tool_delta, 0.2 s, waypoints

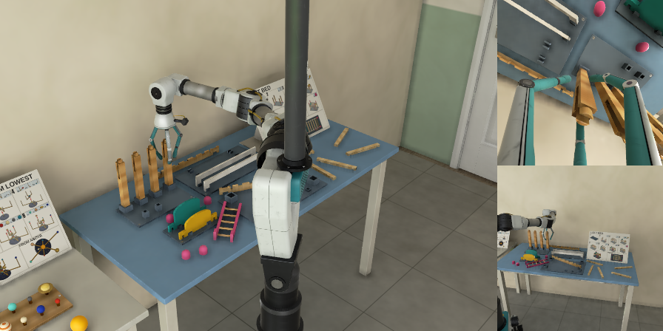R -314 1157 1956, 1 100 0, -71 1 -71, 44, tips 0 -28 199, 25 14 200, -25 14 200. Base. Camera 1296, 0 52 85, 100 0 0

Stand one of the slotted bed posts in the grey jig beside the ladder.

R500500528499499499500t500500500i500500499m500500499 B500500500
